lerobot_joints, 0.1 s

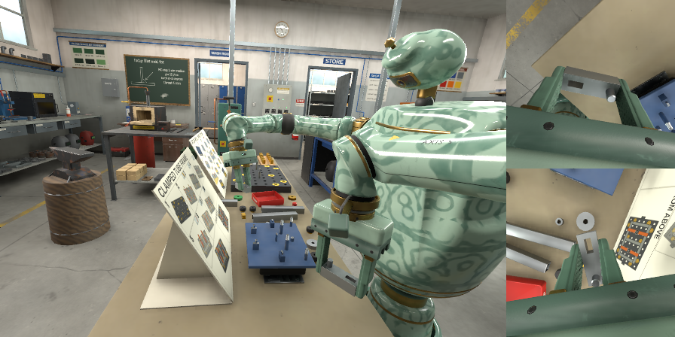R joints 100 42 -91 89 -102 103 69, 506 -182 991, -18 27 -94, 82 57 1, 21. L joints 123 61 -114 135 126 -97 138, 359 244 987, 0 1 -100, 62 -79 -1, 62. Torso joints 302. Base. Camera 547 562 1264, -9 -96 -27, -100 8 5
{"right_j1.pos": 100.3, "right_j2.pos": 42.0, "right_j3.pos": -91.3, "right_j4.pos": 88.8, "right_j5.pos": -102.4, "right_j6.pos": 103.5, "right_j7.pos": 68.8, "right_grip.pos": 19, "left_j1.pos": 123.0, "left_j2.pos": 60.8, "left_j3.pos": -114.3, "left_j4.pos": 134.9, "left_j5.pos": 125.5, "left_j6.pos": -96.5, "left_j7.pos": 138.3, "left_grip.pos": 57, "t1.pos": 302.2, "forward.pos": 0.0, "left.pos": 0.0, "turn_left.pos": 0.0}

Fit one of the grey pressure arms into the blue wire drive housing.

{"right_j1.pos": 104.3, "right_j2.pos": 34.7, "right_j3.pos": -97.4, "right_j4.pos": 83.6, "right_j5.pos": -102.5, "right_j6.pos": 110.5, "right_j7.pos": 40.5, "right_grip.pos": 0, "left_j1.pos": 123.0, "left_j2.pos": 60.9, "left_j3.pos": -114.3, "left_j4.pos": 134.9, "left_j5.pos": 125.6, "left_j6.pos": -96.5, "left_j7.pos": 138.3, "left_grip.pos": 48, "t1.pos": 302.2, "forward.pos": 0.0, "left.pos": 0.0, "turn_left.pos": 0.0}
